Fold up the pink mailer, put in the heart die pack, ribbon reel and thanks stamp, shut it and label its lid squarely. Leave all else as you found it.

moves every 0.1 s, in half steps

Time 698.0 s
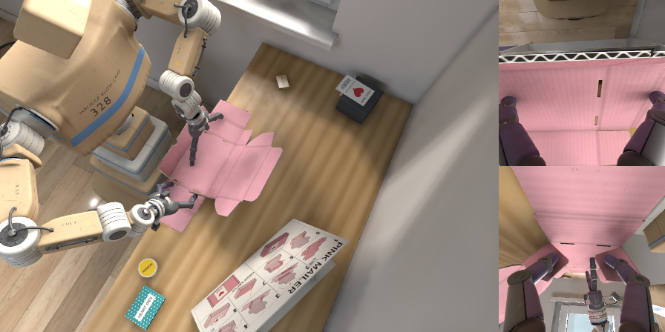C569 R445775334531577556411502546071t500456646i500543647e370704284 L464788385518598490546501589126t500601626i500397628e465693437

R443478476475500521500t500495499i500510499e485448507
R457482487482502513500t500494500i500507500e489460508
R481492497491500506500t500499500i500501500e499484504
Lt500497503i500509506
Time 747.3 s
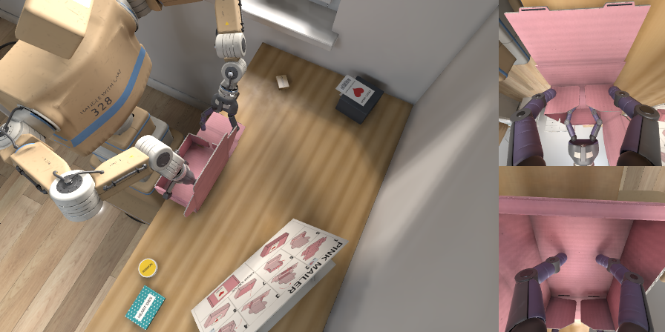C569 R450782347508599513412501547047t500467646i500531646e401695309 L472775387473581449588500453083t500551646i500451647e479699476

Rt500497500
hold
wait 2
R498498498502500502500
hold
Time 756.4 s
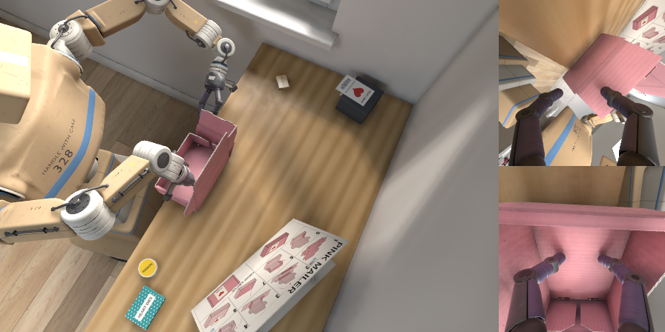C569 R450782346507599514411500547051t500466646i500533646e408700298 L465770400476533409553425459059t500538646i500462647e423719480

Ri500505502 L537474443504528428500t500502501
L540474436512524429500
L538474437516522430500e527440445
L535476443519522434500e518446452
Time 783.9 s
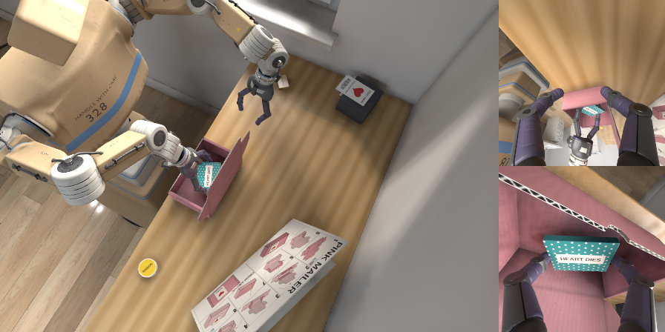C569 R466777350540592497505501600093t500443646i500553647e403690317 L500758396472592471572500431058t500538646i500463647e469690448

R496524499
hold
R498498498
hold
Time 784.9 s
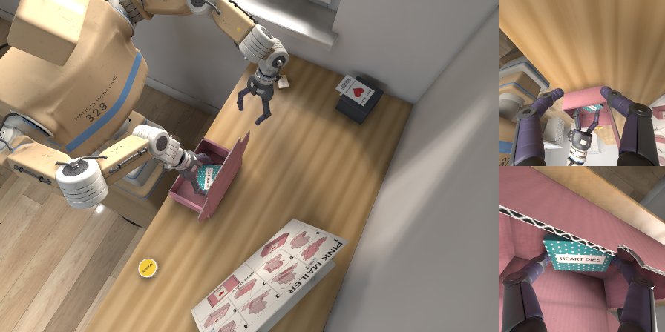C569 R465782349541591497505501600093t500443646i500553647e404693316 L500758396472592471572500431058t500538646i500463647e469690448

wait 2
Rt500508501i500489500
Rt500501500i500500501
Rt500498500i500502500
Rt500496500i500503500
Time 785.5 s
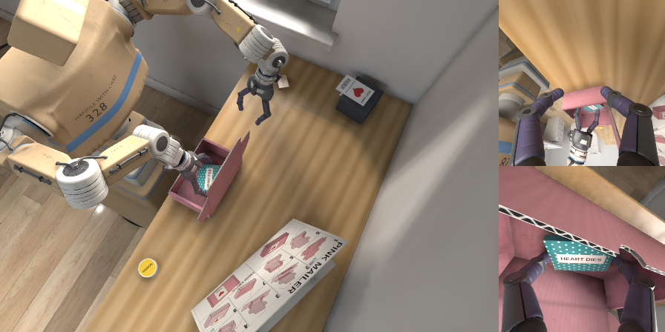C569 R465782349541591497505501600096t500442646i500555647e404693316 L500757396472592471572500431058t500538646i500463647e469690448

Rt500490500i500509500
Ri500510500
Rt500496500i500507500
Rt500501500
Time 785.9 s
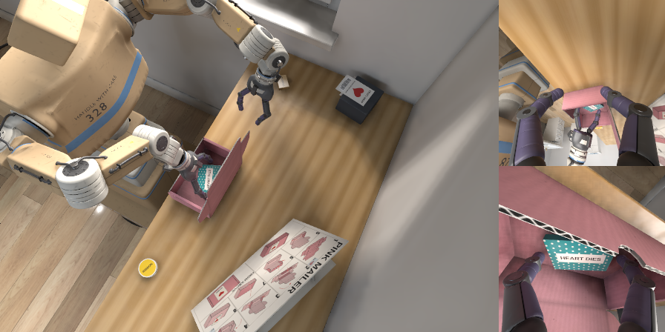C569 R465782349541591497505501600115t500433646i500565647e404693316 L500757396472592471572500431058t500538646i500463647e469690448

hold
hold
R496478501
R492442501e486464502
R489412504e476444504
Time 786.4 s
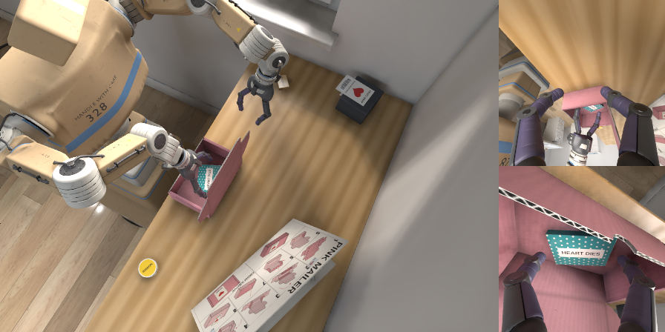C569 R465779349541591497505500600115t500434646i500565647e402689316 L500758396472592471572500431058t500538646i500463647e469689448

R485402505e472442505
R479412494t500503500i500498500e466452494
R467434471t500508502i500491502e459466473
R456462445t500503500i500497499e451482450
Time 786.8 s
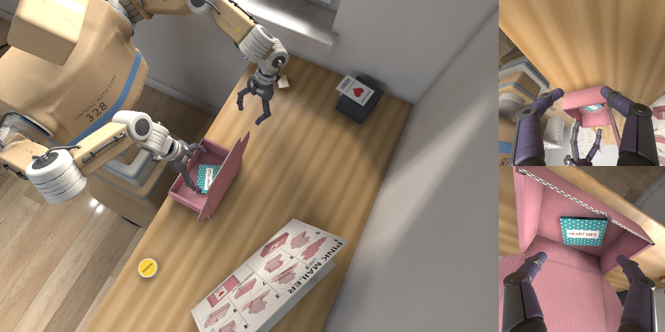C569 R461760347541591497505501600108t500438647i500563648e395679314 L500758396472592471572500431058t500538646i500463647e469690448

R446480422500498502500i500499500e441494431
R440494411t500503500i500495501e432502423
R437498409500498500500t500502499i500498499e426508426
R440498411500498500500t500501500i500496500
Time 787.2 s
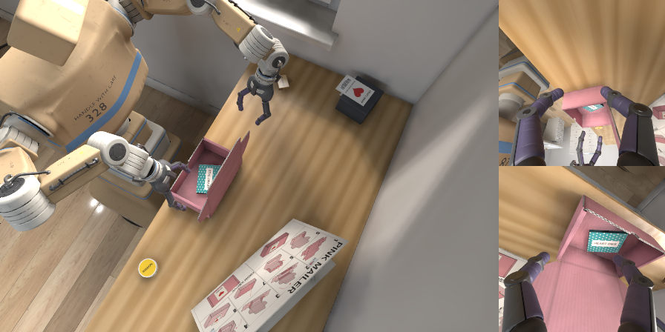C569 R450758330541591498504500600100t500441646i500558648e381678299 L500757396472592471572500431058t500538646i500463647e469690448

R440498411t500502500i500500499
R440498411500498502500t500503500i500497499
R439498409t500504500
R438498411498498500500t500503500i500496500
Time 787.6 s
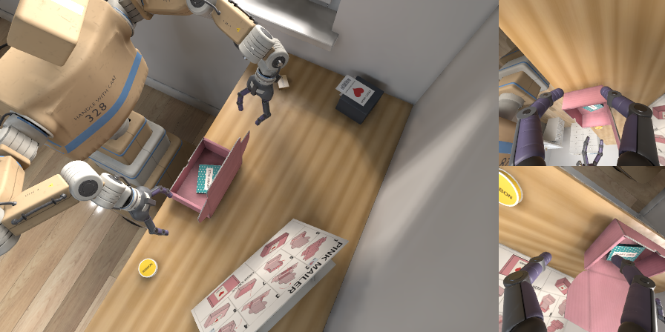C569 R439757313541591499503500600095t500443646i500555647e362683286 L500757396472592471572500431058t500538646i500463647e469690448

R440498413498498500500t500503500i500497500e417526468
R440498411i500495500e421526475
R440496411500498502500t500503500
R440498413t500503500i500495500
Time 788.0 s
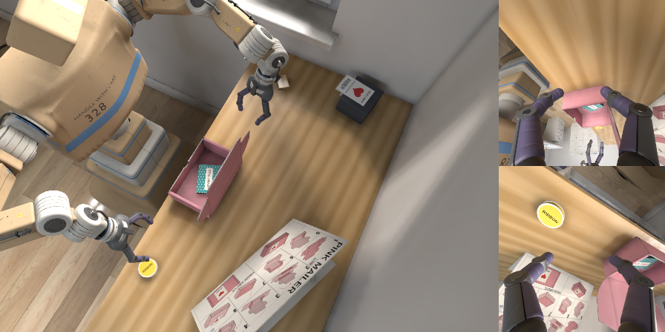C569 R427758294541591500501500600088t500447646i500551647e344690279 L500757396472592471572500431058t500538646i500463647e469689448

R442500415498498500500t500503500
R457516428t500503500i500497500
R480546457t500503500
R499552482t500503500
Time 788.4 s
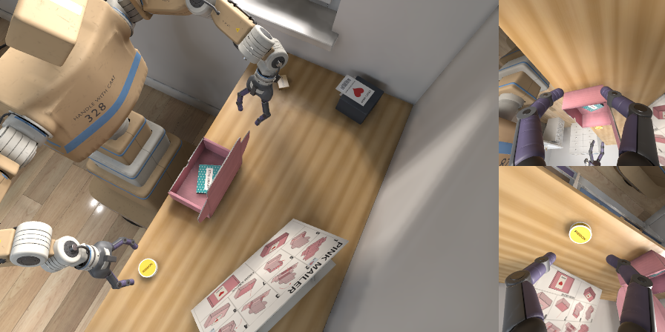C569 R417762277541591501500500600079t500451646i500547647e335698277 L500757395472592471572500431058t500538646i500463647e469690448

R503530495i500494500
Ri500499500
Rt500503500i500494500
Rt500501500i500502500
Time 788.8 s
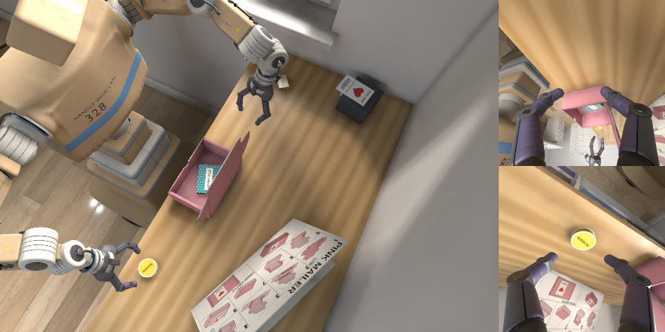C569 R418767276541591500500500600073t500453646i500543647e335699277 L500757396472592471572500431058t500538646i500463647e469689448

R498496502
R501500504t500499500
R509524505i500502500
R517550507
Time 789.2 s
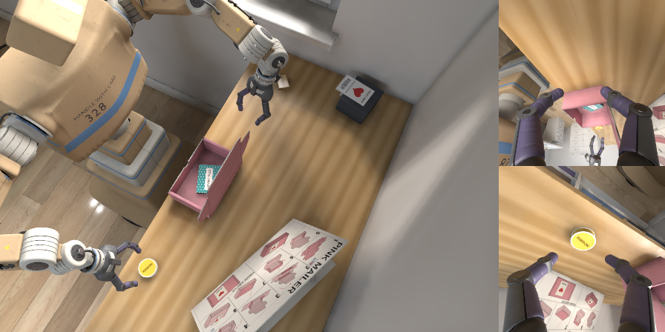C569 R418767276541591500500500600075t500454646i500545647e336700277 L500757396472592471572500431058t500538646i500463647e469689448

R517558507
R515550505
R513540504
R511532504
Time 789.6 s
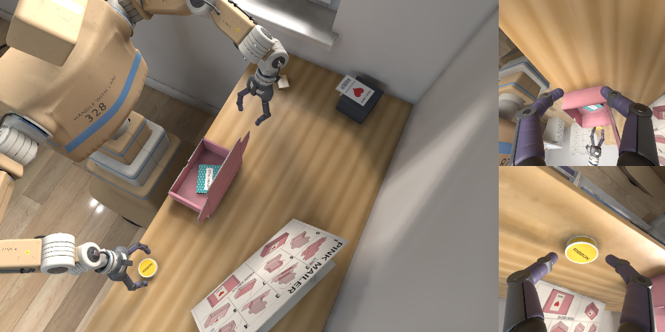C569 R422779277541591500500500600076t500454646i500546647e340703276 L500757395472592471572500431058t500538646i500463647e469689448

R505518503
hold
hold
Rt500505500i500495500
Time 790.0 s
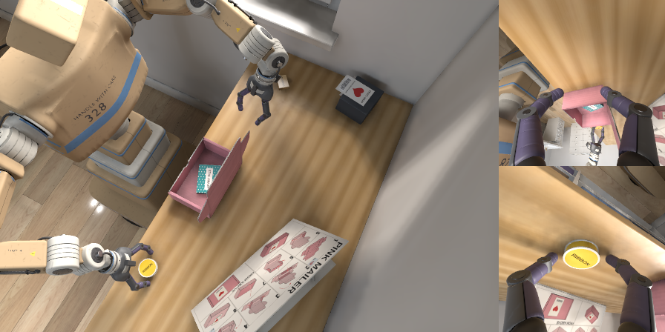C569 R423783277541591500500500600076t500454646i500546647e341704275 L500757396472592471572500431058t500538646i500463647e469689448

hold
Rt500505500i500495500
Rt500504500i500495500
Rt500505500i500495500
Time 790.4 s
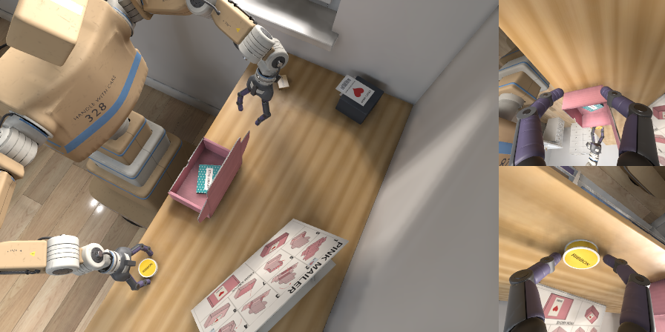C569 R423783277541591500500500600065t500459646i500541647e341704275 L500757396472592471572500431058t500538646i500463647e469689448

Rt500505500i500495500
Rt500505500i500495500
Rt500505500i500495500
Rt500505500i500495500
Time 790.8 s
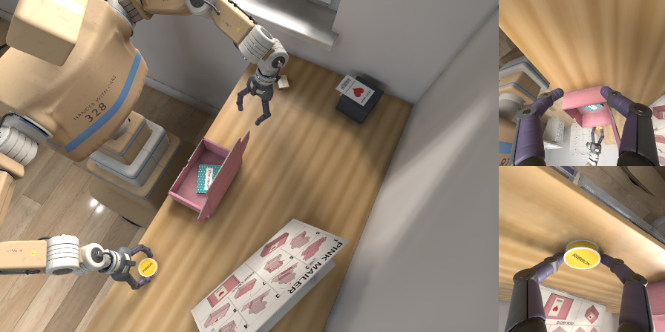C569 R423783277541591500500500600053t500466646i500536647e341704275 L500757396472592471572500431058t500538646i500463647e469689448

Rt500505500i500495500
Rt500501500i500499500
Rt500505499i500491499
Rt500510497i500484496
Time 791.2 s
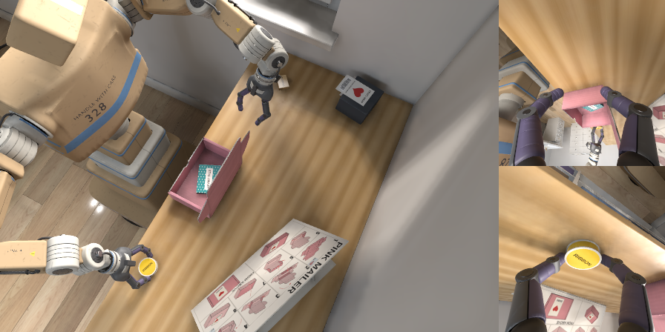C569 R423783277541591500500500600050t500468646i500534647e341704275 L500757396472592471572500431058t500538646i500463647e469689448

Rt500514496i500479495
hold
Rt500514497i500479495
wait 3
R501496504
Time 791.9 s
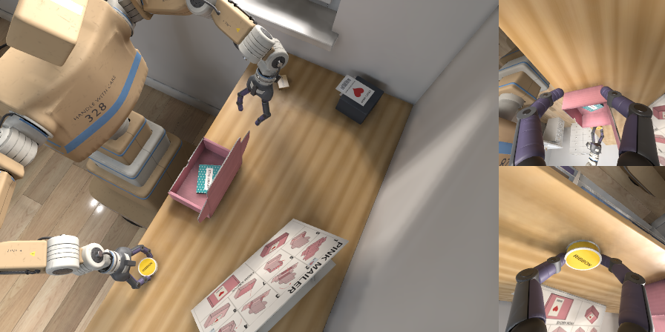C569 R423783277541591500500500600046t500470646i500533646e341704275 L500757396472592471572500431058t500538646i500463647e469689448

R501496506
hold
hold
hold
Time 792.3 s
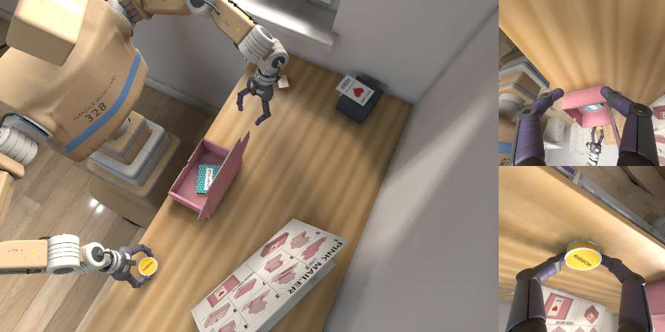C569 R423783277541591500500500600046t500470646i500533646e342704275 L500757396472592471572500431058t500538646i500463647e469689448

R498458502
R499418504
R501392508
R506394513
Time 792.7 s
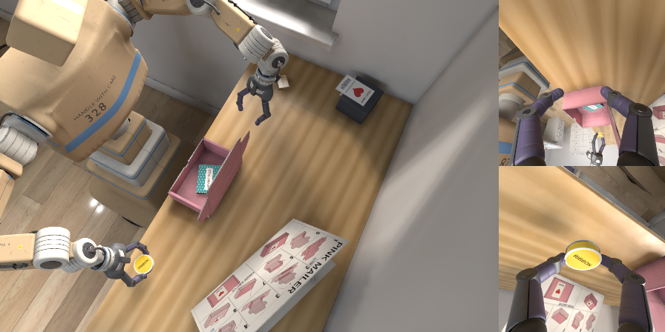C569 R423767278541591500500500600046t500470646i500533646e340700276 L500757396472592471572500431058t500538646i500463647e469689448

R523418537
R538452564500498502500e549458514
R552476586e568458518
R558490597e579464523
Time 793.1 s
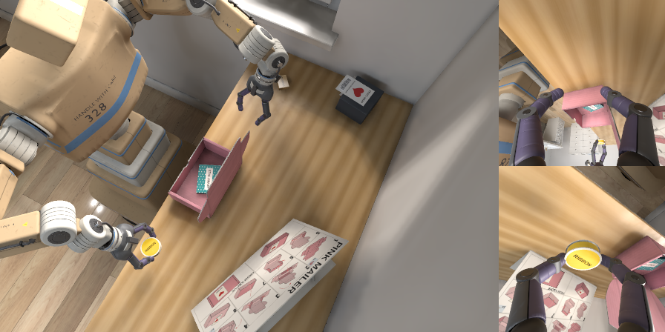C569 R431759291540591500499500600046t500470646i500533646e348691279 L500758396472592471572500431058t500538646i500463647e469690448

R561496603e586470526
R559496603e589474531
R558494601e590476539
R558494599500498498500e590480547
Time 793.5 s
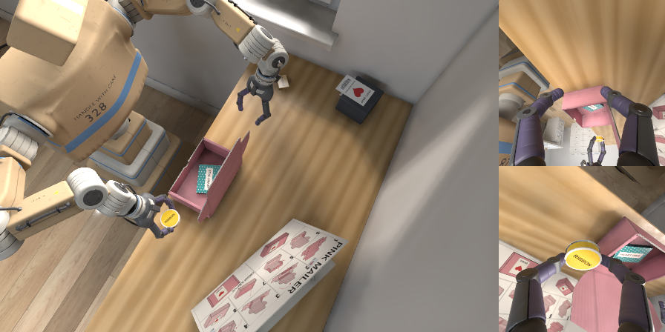C569 R444758312540592500499501600046t500470646i500533646e366685286 L500757396472592471572500431058t500538646i500463647e469689448

R560494601e591486553
R558496599502498500500e586488560
R560496601502498500500
R560496599
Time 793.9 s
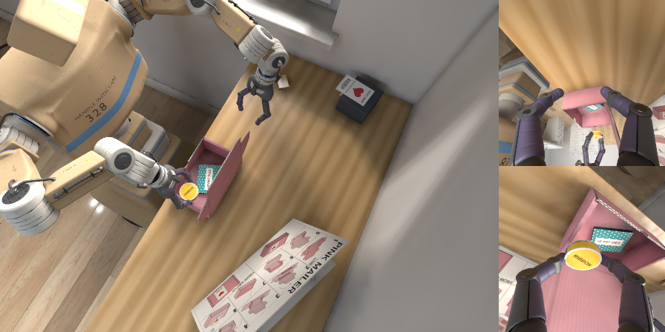C569 R456758332540592501498500600046t500470646i500533646e384681299 L500757396472592471572500431058t500538646i500463647e469690448

R560494601500498498500
R558498597
R547512585
R538532566e549522560
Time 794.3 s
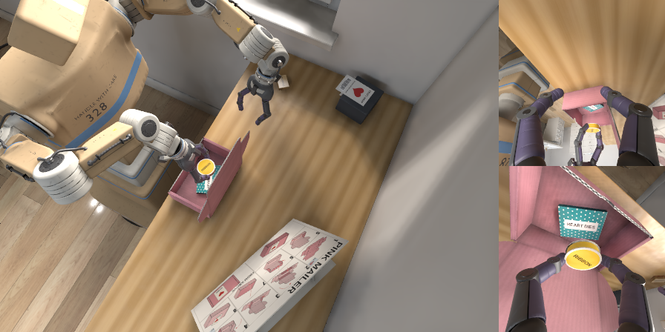C569 R468760351540592501497501600046t500470646i500533646e398682315 L500757396472592471572500431058t500538646i500463647e469690448

R521566537e538538530
R506590513
R496584501
R495556497
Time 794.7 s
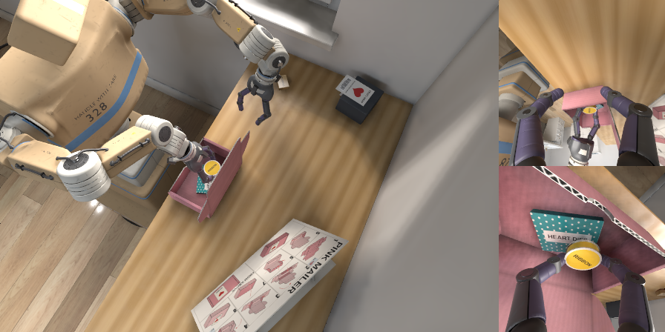C569 R470777355540591501497500600046t500470646i500533646e405691320 L500758396472592471572500431058t500538646i500463647e469690448

R495528497
hold
hold
hold
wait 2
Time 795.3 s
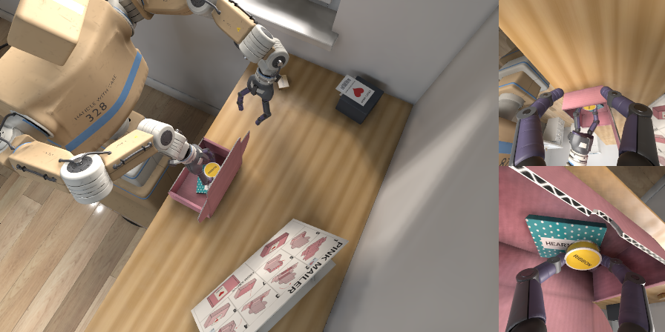C569 R470779354541591501497500600046t500470646i500533646e405694319 L500757396472592471572500431058t500538646i500463647e469689448

R495498497
hold
hold
hold
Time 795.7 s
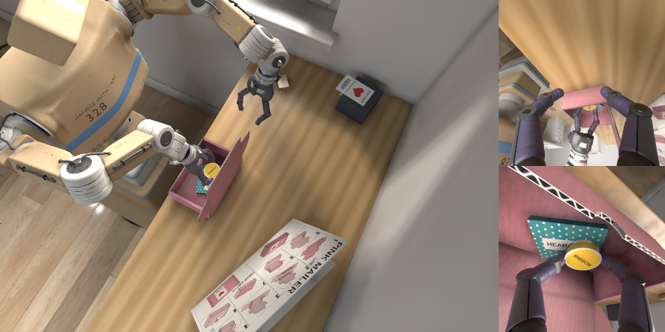C569 R469779354541591501497500600046t500470646i500533646e405694318 L500758396472592471572500431058t500538646i500463647e469689448

R498496500t500510498i500484497 L512498534509512484500t500501500i500498500
R498490500t500503499i500495499 L531498570516526467500t500503500i500497500
R494458503t500499500i500501500 L538496587521532460500
R490422504t500497500i500503500 L538498589521532460500t500504500i500496500
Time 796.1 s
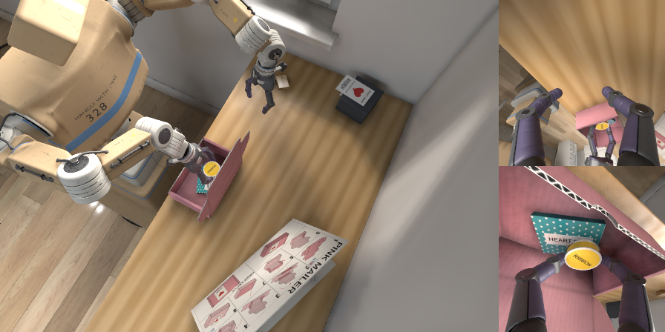C569 R469774354541591501497500600050t500468646i500534646e405692318 L507758410489598485559494419063t500540646i500461647e469684454

R485398505t500495500i500505500 L538498587521532460500
R483398507t500487500i500511500e473440509 L540500586523532459500t500503500i500496500e498482549
R487434506t500490500i500509500 L540500586523530459500e501488553
R494472503i500504500 L540500588523532457500t500503500i500497500e503492560
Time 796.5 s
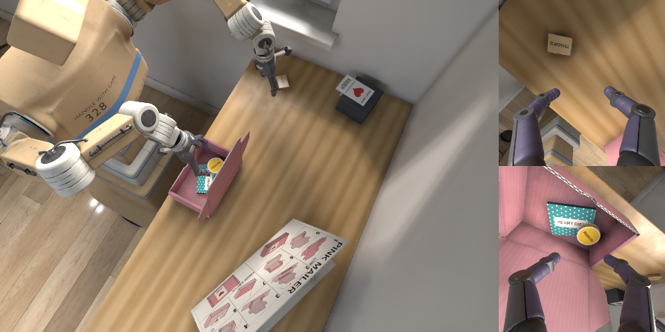C569 R467758356541591501497500600070t500457646i500544646e399681319 L517758428516599500537494407070t500544646i500457647e468678466

L539502584521530460500e499496565
R498498498 L538508579520528462500e505510562
L532532555514520473500e518532544
L526552530507512484500e526548522
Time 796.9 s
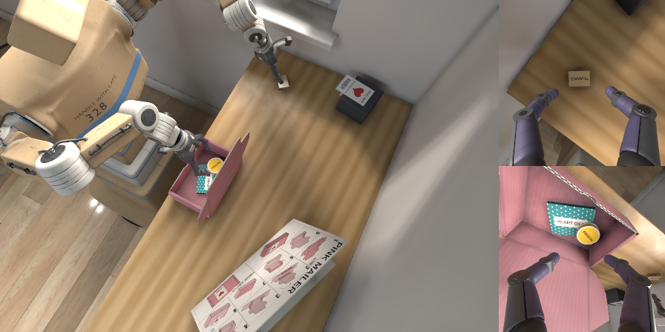C569 R467757356541591501497501600070t500457646i500543646e399681320 L525763442538592507520499402074t500546646i500455647e469680479

L514544512505504493500e521540504
L503516504
hold
L496494499
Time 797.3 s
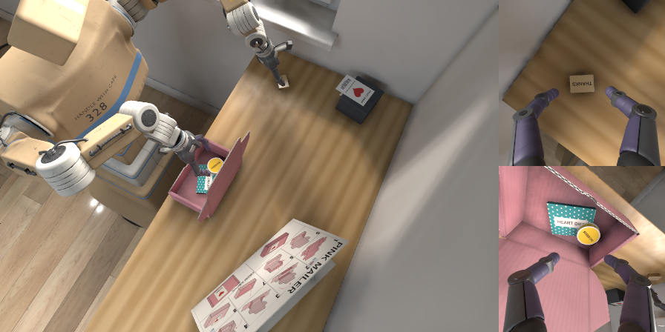C569 R467758355541591501497500600070t500457646i500543646e399681319 L527767443540591508519500402074t500546646i500455647e471685481

L498500500
L505526503
L510552508
L512558510e521552502
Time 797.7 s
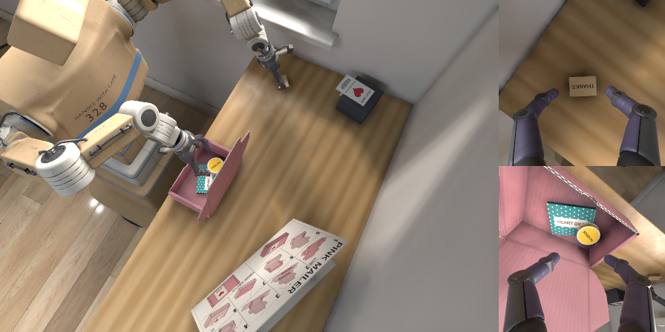C569 R467758355541591501497500600070t500457646i500543646e399681320 L528775445540592508519500402074t500546646i500455647e473688480

L512548508e519552505
L509542505e516548501
L506532501e510532498
L502518500e506520497
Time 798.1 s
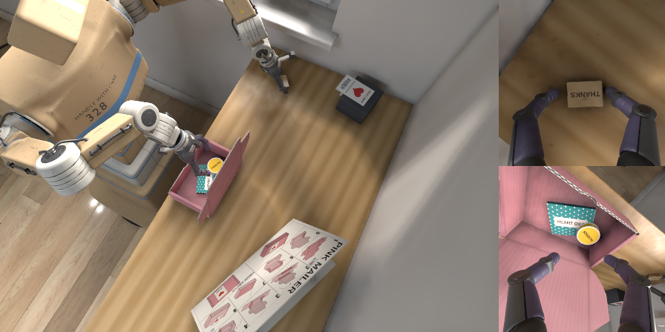C569 R467758355541591501497500600070t500457646i500543646e399681320 L531783446540591508519500402074t500546646i500455647e476697481

hold
hold
R498498500 Lt500495500i500505500
hold
Lt500495500
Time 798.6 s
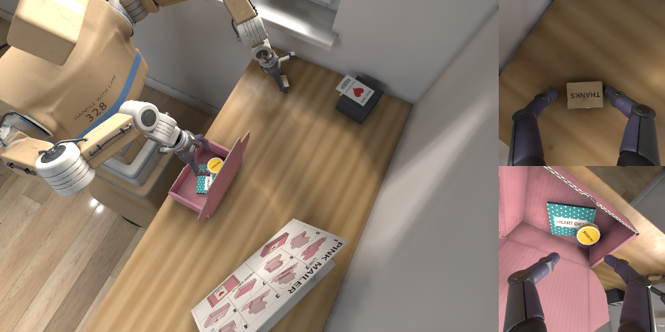C569 R467758356541591501497500600070t500457646i500543646e399681320 L531783446540591508519500402070t500543646i500456646e476698481

Lt500495500i500505500
Lt500495500
Lt500495500i500505500
Lt500495500i500500501
L496500501t500495500
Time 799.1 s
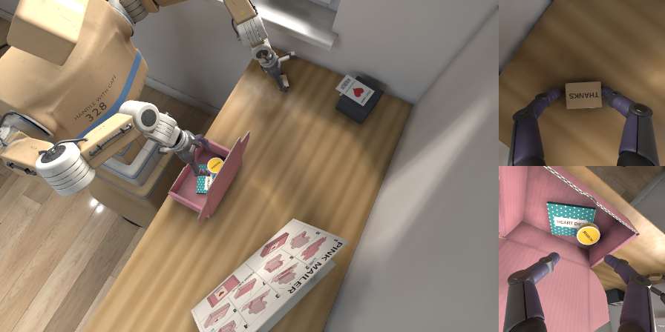C569 R467758355541591501497500600070t500457646i500543646e399681320 L531783445540591508519500402065t500538646i500457646e476698481

Lt500495500
Lt500495500
Lt500495500
Lt500494500
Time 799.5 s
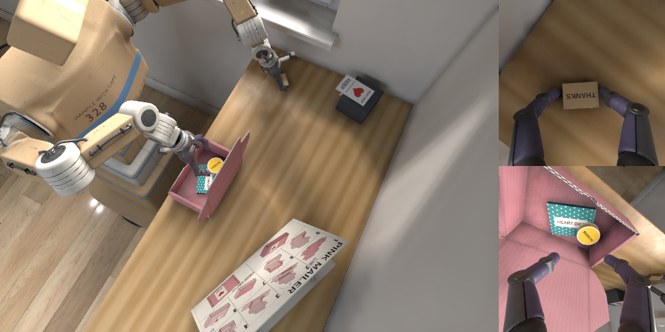C569 R467758355541591501497500600070t500457646i500543646e399681320 L531783445540591508519500402060t500534646i500457647e476698481

Lt500494500
Lt500494500
Lt500494500
Lt500494500
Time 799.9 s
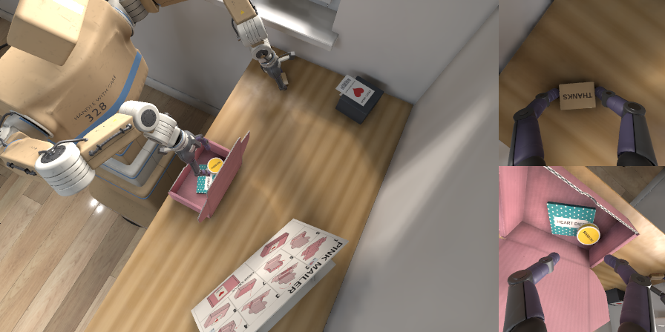C569 R467758355541591501497500600070t500457646i500543646e399681320 L531783445540591508519500402055t500528647i500457647e476698481

Lt500494500
Lt500493499
Lt500496499i500503500
Lt500492497i500512499
Lt500488496i500520497
Lt500486495i500522496
Li500522497
Lt500486496
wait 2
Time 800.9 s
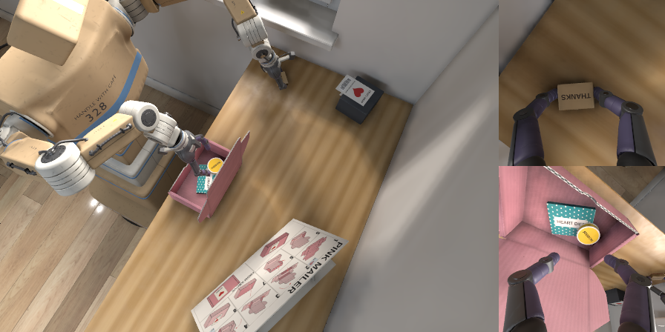C569 R467758355541591501497500600070t500457646i500543646e399681320 L531783446540591508519500402049t500524646i500458646e476698481

R473470474 L496462501
R448442446 L496422499
R433424431 L493392493500502500500
R433426433 L484394491500508500500
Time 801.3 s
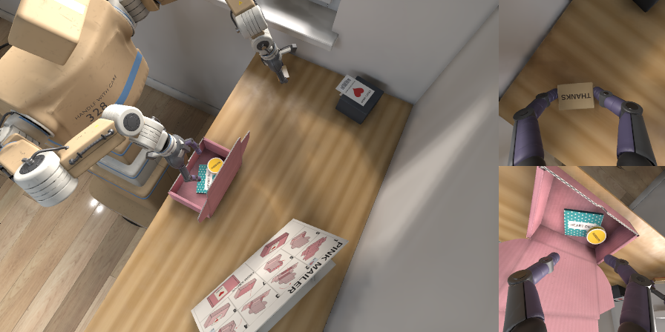C569 R459748347541591501497500600070t500457646i500543646e390676311 L531771445540591507518500402049t500524646i500458646e474691482

R436428434e425468454 L466418478500530500500
R438428436e422472459 L447450463500550500500
R438428436e417470468 L430472447500566500500
R438432438e419470478 L418482437500578500500
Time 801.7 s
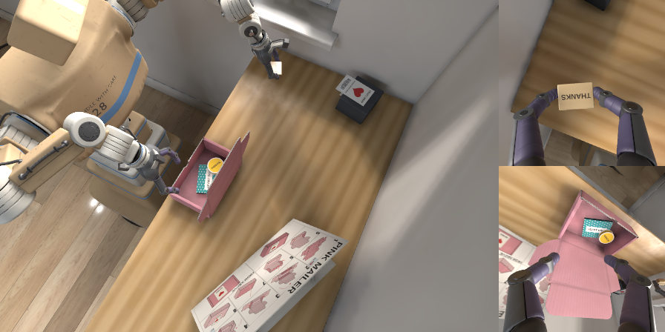C569 R447734333541591501497500600070t500456646i500543646e373669301 L521759438541591494487500401049t500524646i500458646e470685488

R459456461e450480491 L416488436500582502500
L416490436500582502500
L418490435500582502500
L418490435500582502500e498496500
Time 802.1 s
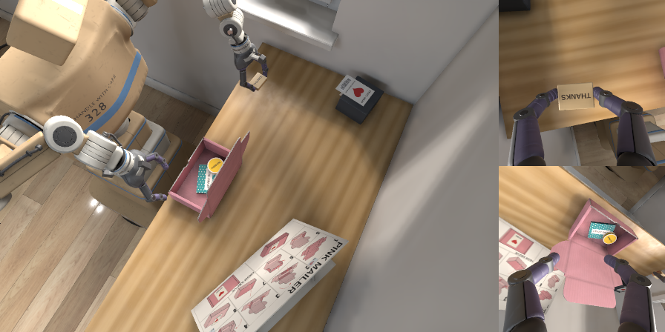C569 R442729328541591501497500600070t500456646i500543646e366667300 L504757424531591474434501425049t500524646i500458646e468684493

L417488433498582502500e501496492
L415488432498582500500e503494481
L415490432498582502500
R498498498 L422490437500578502500
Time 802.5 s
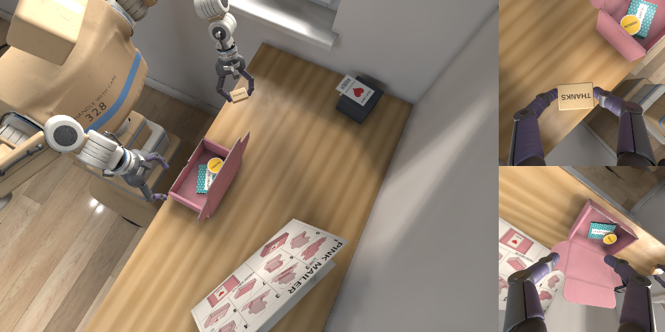C569 R442729328541591501497500600070t500456646i500543646e366666300 L487755409511592461404501473049t500524646i500458646e468683490

L450494458500552502500
L479496483
hold
L498498502498500500500
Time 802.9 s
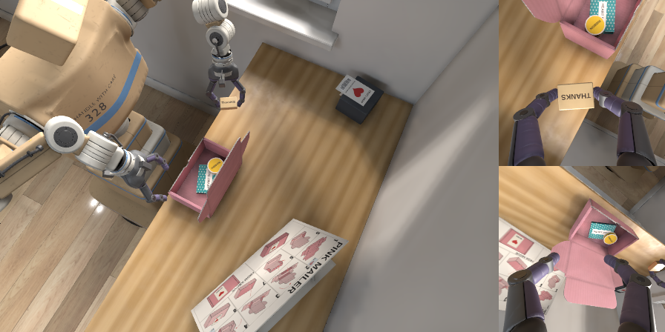C569 R442729328541591501497500600070t500456646i500543646e366667300 L480754404502592460400500496049t500524646i500458646e469682486

hold
B501499500
B506493499
R498498500 B516482497
